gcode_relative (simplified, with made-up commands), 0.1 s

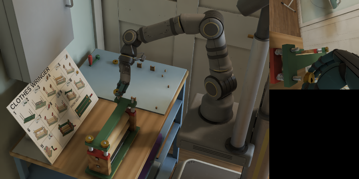R 432 175 216, 38 21 -90, -48 88 1, 22, tips 13 21 104, 18 55 105, 3 57 106. Base. Camera -86 1260 1249, 29 -70 -65, -93 -37 -1

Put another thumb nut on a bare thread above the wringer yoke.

G91 G1 X0.0 Y0.0 Z0.0 A0.0 B0.0 C0.0 S7.0
